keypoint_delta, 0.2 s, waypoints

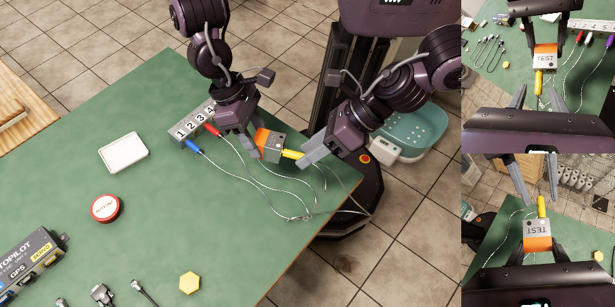R 34 583 413, 43 86 -29, -33 -15 -93, 50. L 122 570 372, -64 77 -9, 31 36 88, 46. Camera 757, -4 83 55, 100 4 0

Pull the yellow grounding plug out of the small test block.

R499499500498498490504501509 L499503501486485464512514534
